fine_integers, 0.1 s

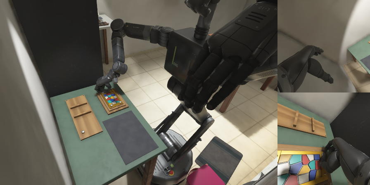R 422 -286 23, 4 -2 -100, 86 -50 4, 4, tips 17 34 105, 18 60 107, 6 45 63, -10 43 56, -22 41 51. L 451 402 579, 0 0 -100, -100 0 0, 96, tips 15 12 123, 21 -106 124, 4 -106 125, -13 -107 122, -28 -104 102. Base. Camera 688 529 756, -43 -63 -65, -85 52 6
42167,-28608,2321,26915,15516,456,357,1745,3388,10473,1819,5964,10737,623,4526,6276,-1019,4339,5605,-2170,4143,5130,45076,40160,57879,22218,-22195,59,9600,1502,1198,12309,2112,-10565,12424,401,-10619,12530,-1256,-10691,12154,-2816,-10436,10223,0,0,0

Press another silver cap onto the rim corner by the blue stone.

42008,-28630,1337,26972,15542,254,0,1955,5166,9565,2218,4071,9626,626,4447,6300,-1028,4357,5557,-2187,4141,5179,45256,40101,57853,22203,-22181,17,9600,1501,1198,12309,2112,-10565,12424,401,-10619,12530,-1257,-10691,12154,-2816,-10436,10223,-6,-13,3
